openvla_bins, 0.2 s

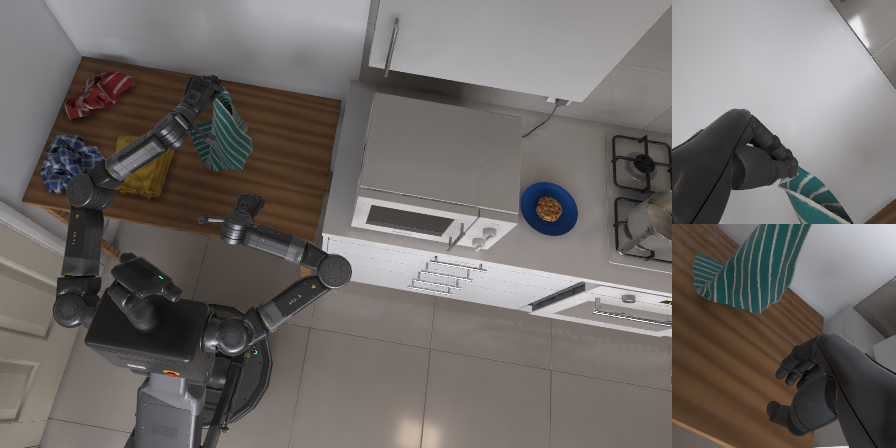R -287 -38 1572, -4 25 97, 17 -95 26, 27, tips 15 26 124, 21 68 125, 4 68 125, -13 68 122, -28 70 109. L -349 -399 1446, 26 -36 90, -33 84 43, 0, tips 15 -42 126, 22 -48 125, 6 -53 126, -12 -47 122, -28 -48 109. Base. Camera 2441, 5 -34 -94

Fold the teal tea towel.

127 129 127 128 128 128 71 128 128 128 128 128 128 128 128 128 128 128 128 128 128 128 127 129 126 128 128 128 0 128 128 128 128 128 128 128 128 128 128 128 128 128 128 128 128 128 128
